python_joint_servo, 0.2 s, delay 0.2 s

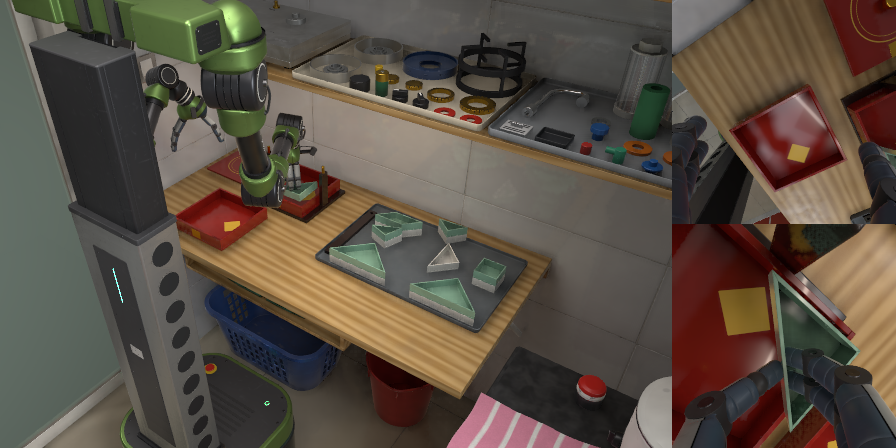R joints -27 15 82 7 -69 161, 534 10 86, -11 -15 -98, -71 -68 19, 0, tips 0 -8 144, 12 6 147, -12 6 146. L joints 19 -15 143 32 -100 139, 362 256 251, 0 0 -100, 81 -58 0, 126, tips 0 75 145, 12 -74 147, -12 -74 147. Torso joints 723. Base. Camera -796 -1097 1183, 66 47 -59, 57 -82 -1
right.servo_j([-0.468, 0.265, 1.434, 0.128, -1.205, 2.812])
right.gripper.move(0.000)
right.move_thumb(0.000, -0.008, 0.144)
right.move_index(0.012, 0.006, 0.147)
right.move_middle(-0.012, 0.006, 0.146)
left.servo_j([0.329, -0.254, 2.495, 0.562, -1.753, 2.433])
left.gripper.move(0.126)
left.move_thumb(0.000, 0.075, 0.145)
left.move_index(0.012, -0.074, 0.147)
left.move_middle(-0.012, -0.074, 0.147)
torso.move(0.723)
base.move(0.000, 0.000, 0.000)

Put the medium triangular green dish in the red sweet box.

right.servo_j([-0.466, 0.256, 1.356, 0.121, -1.119, 2.804])
right.move_thumb(0.000, 0.014, 0.132)
right.move_index(0.012, -0.015, 0.135)
right.move_middle(-0.012, -0.014, 0.136)
